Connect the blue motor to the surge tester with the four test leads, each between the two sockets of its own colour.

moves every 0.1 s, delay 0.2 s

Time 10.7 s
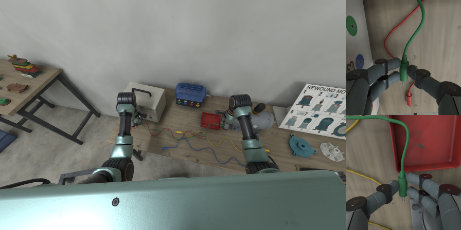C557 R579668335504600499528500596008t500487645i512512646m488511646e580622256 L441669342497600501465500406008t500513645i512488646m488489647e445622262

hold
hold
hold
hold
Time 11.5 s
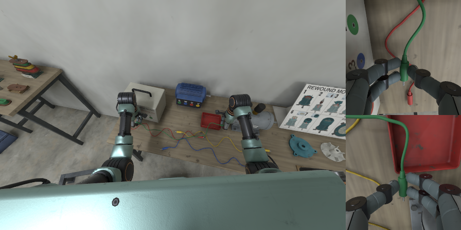C557 R578668336504600499528500596008t500487645i512512646m488511646e579622258 L441669343497600501465500406008t500514645i512489646m488489647e444622263

R493493502501496500500 L501495499501504500500
R484487506501491500500 L503489499501509499500
R470481512502483499500 L506487499502516497500
R458479518504475499500 L507489499503522495500
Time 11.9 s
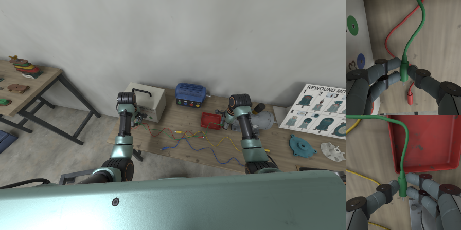C557 R577667337504600500525499597008t500487645i512512646m488511646e578623258 L441668343497600502463501407008t500514645i512489646m488489647e445623263

R451485520504471500500 L508493498504525495500
R448492522504470501500 L509497498504527496500
R447496523504470502500 L511499498504528496500
R447498523504469503500 L512499499504528496500
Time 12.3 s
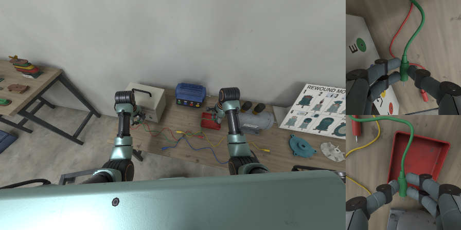C557 R561660344503600506492495600008t500487645i512512646m488511646e562624265 L444664343504600506437507423008t500514645i512489646m488489647e445623262

R448499523503469505500 L511499499503528496500
R449499523502470506500 L511499499503527497500
R448499523501469507500 L511499499503528497500
R450499522501470508500 L511500499502527497500
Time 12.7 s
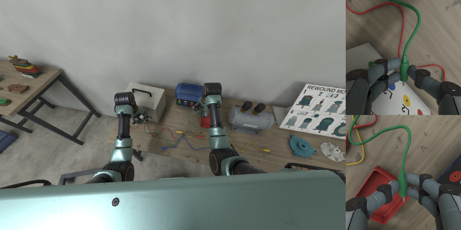C557 R538660355495599510449489585008t500487645i512512646m488511646e545621272 L449663343513599508412515456008t500514645i512489646m488489647e445624260

R454500521502470508500 L510501499502528497500
R460503518504470507500 L508503499501528497500
R472508512505473504500 L506507499501525498500
R482512507506476502500 L504512499500522499500
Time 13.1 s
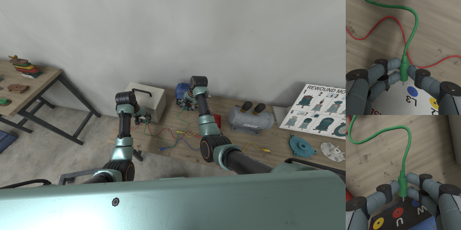C557 R518660364482598507421482559008t500487645i512512646m488511646e537612283 L454664342519598505402519490008t500514645i512488646m488489647e446623261

R492511502506484500500 L502511499500515500500
R497507500505492498500 L501507499500508501500
R500503499503497498500 L501503499
hold
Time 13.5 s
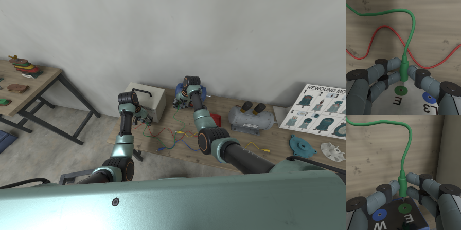C557 R507664369475597506406475522008t500487645i512512646m488511646e535608287 L456668342522598498406522527008t500514645i512488646m488489647e445622264

R501499499501500500500
R501499499
hold
L500499499
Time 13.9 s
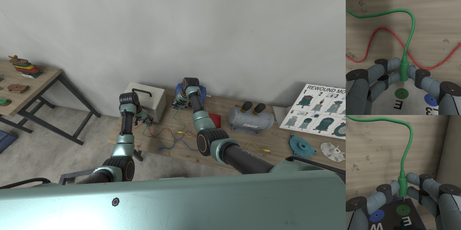C557 R507665370477597508405476518008t500487645i512512646m488511646e534609286 L456670342521598498407521529008t500514645i512488646m488489647e445622264

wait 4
R501499501 L501499502500501500500
R502499504499501500500 L502499504
R502499505 L503499504500501500500
R502499505 L503499504500502500500
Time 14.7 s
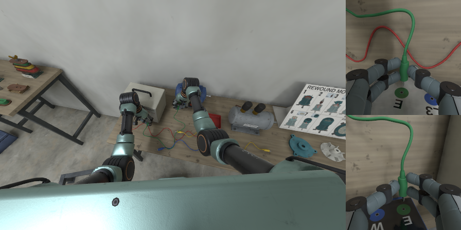C557 R507666370477597508405476518008t500487645i512512646m488511646e534609287 L456669343521598497407521529008t500514645i512488646m488489647e445622265

R501499505 L503498504
R501498505 L502498504
R501498505 L502499504
R502499505 L502499505
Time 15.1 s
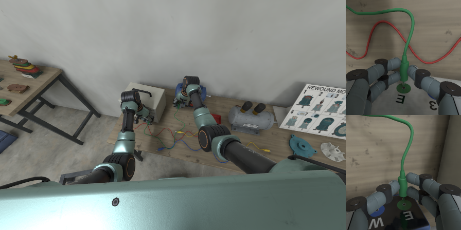C557 R508666373477597507405476519008t500487645i512512646m488511646e536606290 L458669345521598497407521531008t500514645i512488646m488489647e446621267

R502499507 L502499507
R502498508 L503498508
R502498505 L502498506
hold
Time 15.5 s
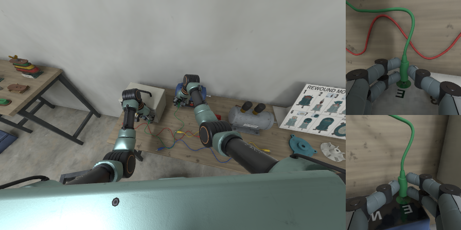C557 R508666376477597507405476519008t500487645i512512646m488511646e537604293 L458669348521598497407521531008t500514645i512489646m488489646e446619270

hold
R501499500t500507497i500494498m500495498 L501499501t500493497i500507497m500507497
R501499499500500500500t500501500i500500501m500499500 L500499499500501500500t500501500i500501500m500501500
R500500497500498500500t500498500i500502500m500501500 L500499497500502500500t500501500i500498500m500499500
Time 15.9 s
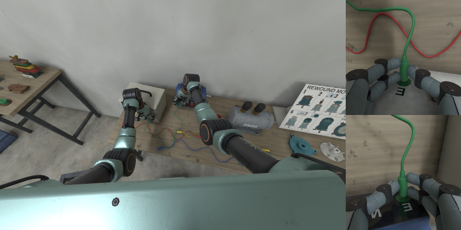C557 R509665377477597507405476519008t500487645i512512646m488511646e537602295 L459669349521598497407521531008t500514645i512488646m488489646e446619271

R500500495501497500500t500497500i500503500m500502500 L499501495501503500500t500502500i500497500m500497500
R500502493501496500500m500503499 L498502494501504500500t500502500i500496500m500496500
R499502493501496500500t500501500i500495500m500499500 L498502494501504500500t500499500i500505500m500501500
R499502496t500501500i500495500m500499500 L499501497t500499500i500505500m500501500
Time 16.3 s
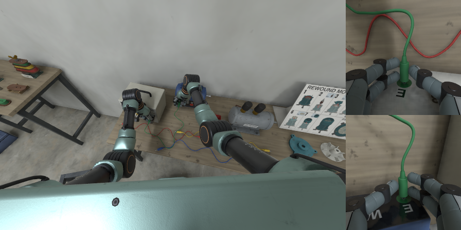C557 R508666375477597507404476516013t500484645i512514647m488514647e537603293 L458670347521598497408521534013t500516646i512486647m488487647e446619269

R500501499t500500501i500495500m500501500 L500501500500501500500i500505500m500501500
Rt500499500i500494500m500501500
R501499500t500505498i500496498m500496499 Lt500491497i500506498m500506498
R502498502t500514494i500490495m500489496 L501498501t500484493i500512495m500512495
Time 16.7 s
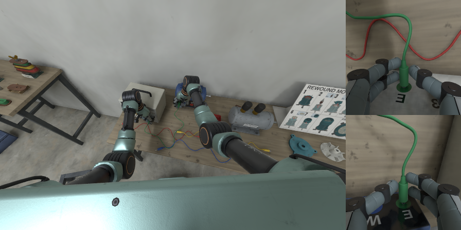C557 R508667375477597507404476513012t500484646i512511647m488514646e536604292 L458671347521598496410521537011t500516646i512489647m488487647e446620269

R502497504501500500500t500521490i500485492m500484493 L502497504501500500500t500484493i500512494m500513495
R503496509t500521490i500483492m500484493 L503496509t500485493i500513494m500513495
R504495514502500500500i500484492 L504495513502500499500t500483492i500514493m500514494
R504495516503500499500t500520490 L505496515503500499500t500481491i500516493m500516493
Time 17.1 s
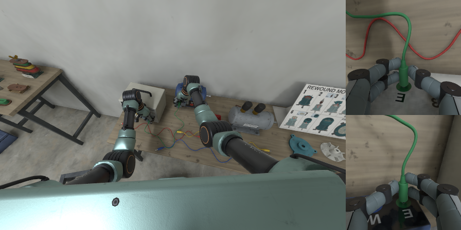C557 R508667375477597507404476513007t500486645i512509646m488512646e537604293 L458671347521598496410521537007t500513645i512490647m488488646e446619270

R505494516 L505495516t500480489i500516492
R504493515
R504494513
R503496507502500501500 L503496508501500500500
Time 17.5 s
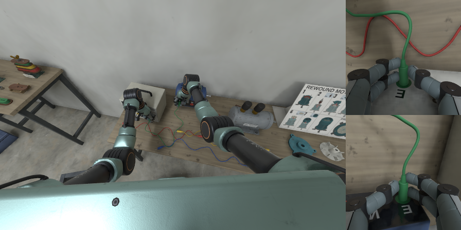C557 R509667379477597507404477513007t500487645i512510646m488511646e538600299 L459671351521598497410521538006t500513645i512490646m488489646e447618274

R502498501501500501500 L501497502500499500500
R501498498 L500498499
R501498497500500500500 L500499498499500501500
R501498497 L500499498
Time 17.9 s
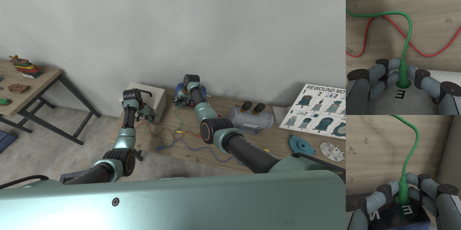C557 R509667377476597507404476513006t500487645i512510646m488511646e538601296 L459671349521598497409521537006t500513644i512490646m488489646e446619271

hold
hold
Rt500518491i500485493m500486494 L501499499t500483492i500514494m500514494
R501499499t500508496i500494497m500494497 L501499500t500492496i500506497m500506497
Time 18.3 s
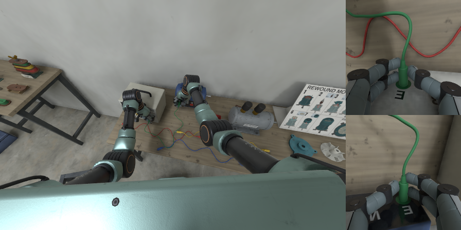C557 R508667376476597507404476513006t500487645i512510646m488511646e537603294 L458671348521598497409521537006t500513644i512490646m488489646e446619270

R501499499t500498500i500505500m500503500 Lt500502500i500496499m500497499
R501497499t500494501i500508500m500506501 L501498500t500506501i500492500m500494500
R501491499t500494501i500508500m500506501 L501492500t500506501i500492500m500494500
R500485498t500495501 L500485499t500505501i500494501m500495501
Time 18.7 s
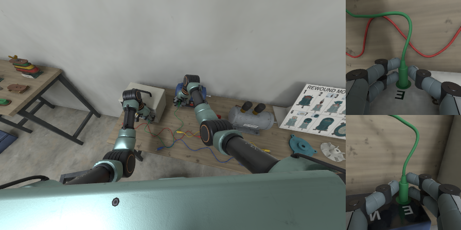C557 R509667376477597507404476513010t500486645i512512646m488514646e537603294 L458671348521598497409521537010t500514644i512488646m488487646e446619270

R498479494t500498500i500502500m500502500 L499478494500500499500t500502501i500498501m500498501
R497475489 L498475489500500498500
R497479487 L497480487500500500500
R497487489 L497487488
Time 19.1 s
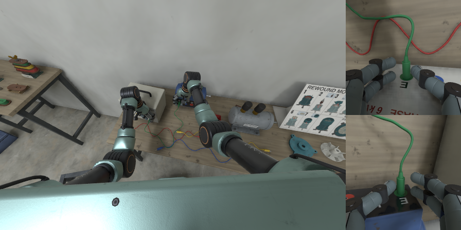C557 R508660375476597507404476513021t500480645i512518646m488518647e536604292 L458664346522598497410521537021t500520646i512481647m488481647e446619270

R499494493 L499494493499500501500
hold
hold
hold
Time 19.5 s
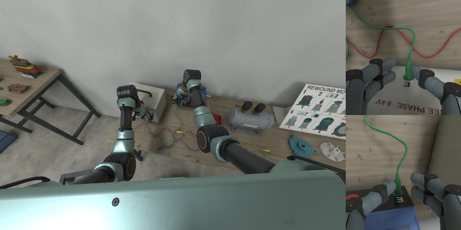C557 R507655372477597507404476513021t500481645i512518646m488518647e534606289 L457659343521598497409521537021t500520646i512482647m488481647e447620268

R500499499
B495495500
B487485500
B478474500
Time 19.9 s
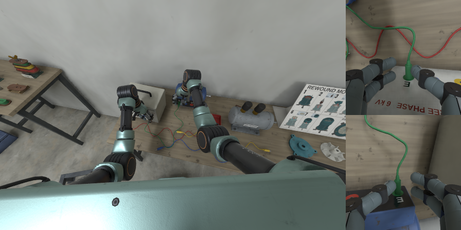C557 R507655371477597507404476513021t500481645i512518646m488518647e534606289 L457659343521598496409521537021t500520646i512482647m488481647e447620268

B471465499
B464459499
B460454499
B459453500
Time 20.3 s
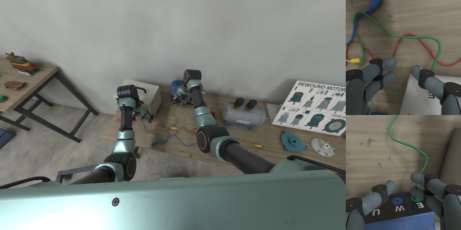C557 R508655371477597507404476513021t500481645i512518646m488518647e533607290 L458659342521598496409521537021t500520646i512482647m488481647e445620268

B461455500
B464458499
B469464499
B476472500
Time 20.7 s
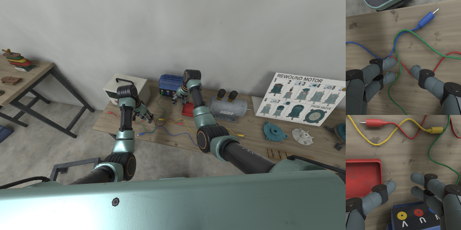C557 R507655372476597507404476513021t500481645i512518646m488518647e531606291 L457659343521598496409521537021t500520646i512482647m488481647e444620270

B484482500
B492492500
hold
hold
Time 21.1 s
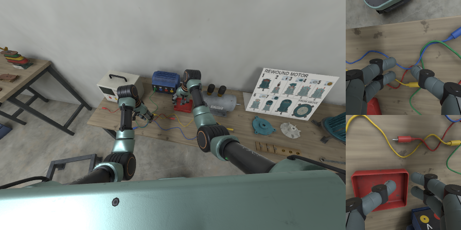C557 R507655372476597507404475513021t500481645i512518646m488518647e532606291 L456659344521598496409520537021t500520646i512482647m488481647e445620269

hold
hold
hold
hold
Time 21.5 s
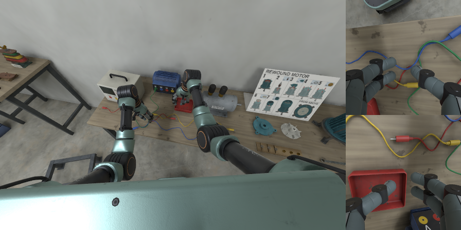C557 R508656371477597507404476513021t500481645i512518646m488518647e535606289 L457660343521598496409521537021t500520646i512482647m488481647e447620267

hold
hold
hold
R500499499500500501500 L500499499499500499500
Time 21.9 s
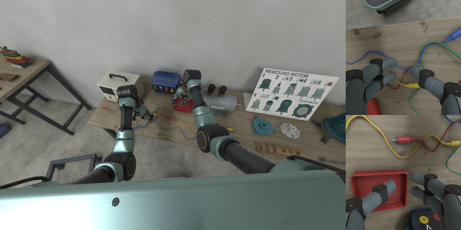C557 R507655372476597507404476513021t500481645i512518646m488518647e534606289 L457659343521598496409521537021t500520646i512482647m488481647e447620268

R501499498500500502500
R505499497500503501500 L500499500499497499500
R510499495500507499500 L501499502499493499500
R522499490500513497500 L501499505498485500500
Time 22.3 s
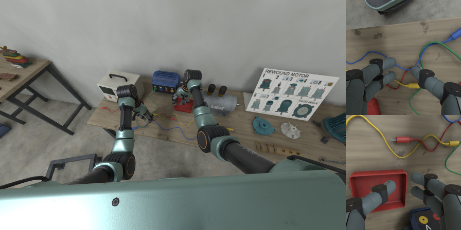C557 R508655371475597507404474513021t500481645i512518646m488518647e535607289 L457659343522597495409522536021t500520646i512482647m488481647e446620268

R535499485499519496500 L501499508498478501500
R545500481498524496500 L502499511497474502500
R551500479498526496500 L503500512496472502500
R552500478498526496500 L503500513496471502500
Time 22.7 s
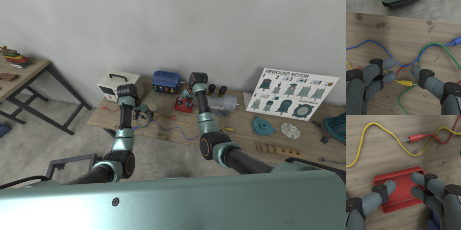C557 R517655368480597510407478530021t500481645i512518646m488518647e537612283 L457659346523597497404523517021t500520646i512482647m488481647e446620269

R552500479498526496500 L503500514496472503500
R552500479497526497500 L502500513496472504500
R552500479497527497500 L503499513495471504500
R552500479497526498500 L503499513495472504500
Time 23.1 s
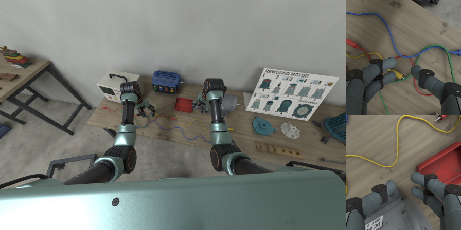C557 R542656358492599513429485568021t500481645i512518646m488518647e548620274 L458660353519598500407518469021t500520646i512482647m488481647e447617273

R553500479496526498500 L502499514496472505500
R552501480496526498500 L502500513496472505500
R552502479496527498500 L503500513497471506500
R552507479496527499500 L502502513498471507500
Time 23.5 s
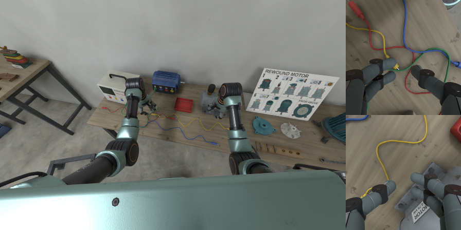C557 R561656350498599511455489589021t500481645i512518646m488518647e566622268 L459660358513599500423510436021t500520646i512482647m488481647e449613279

R551513479496526499500 L502504512498472507500
R547518481496526500500 L502509512499472506500
R540520484497524500500 L502514510500474505500
R527515489498518500500 L500513506501480504500
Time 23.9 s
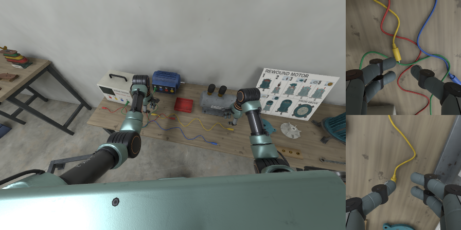C557 R586661340504600504498497600021t500481645i512518646m488518647e586619261 L460662365502600499461500408021t500520646i512482647m488481647e451608285

R516509493498512500500 L499508504502487503500
R507503496499506500500 L499503501502493502500
hold
L500499499500500500500
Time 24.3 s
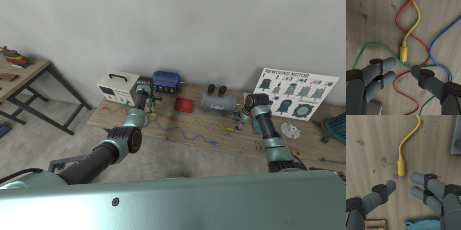C557 R597667336503600499522500597021t500481645i512518646m488518647e595615256 L460667368497600500487500401021t500520646i512482647m488481647e452604288

hold
hold
R497503499 L501503498
R494509499 L502509497500501500500
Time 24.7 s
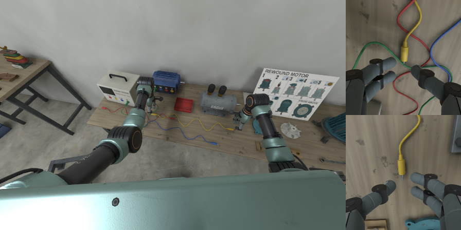C557 R597667335503600499523500597021t500481645i512518646m488518647e596615256 L461667368496600500488500401021t500520646i512482647m488481647e453604288

R491517499 L504517497
R491521499 L504521498
R494521499 L503521498
R497518499 L500518498
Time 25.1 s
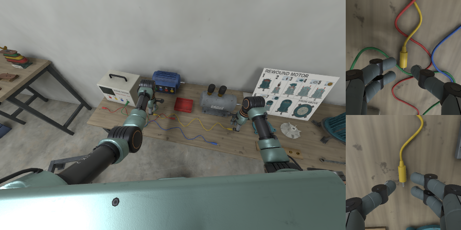C557 R595673336503600499523500597021t500481645i512518646m488518647e593617256 L462673367496600500487499401021t500520646i512482647m488481647e453604289

R499512499 L499512499
R500507499t500504500i500496500m500496500 L499507499t500495500i500505500m500505500
R499503499m500495500 Lt500494500i500506500m500506500
R499501499t500504500i500496500m500495500 L499503497t500494500i500506500
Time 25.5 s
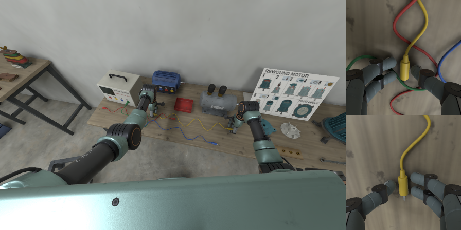C557 R594680335503600499523500597021t500481645i512518646m488518647e589619256 L463680367496600500487500401020t500519646i512482647m488483647e453602291

Rt500504500i500496500m500495500 Lt500494500i500506500m500501500
Rt500504500i500496500m500495500 Lt500498499i500502499m500502499
Rt500505500i500496500m500495500 Lt500492497i500507498m500507498
Rt500501500i500501500m500499500 Lt500486494i500511495m500512496
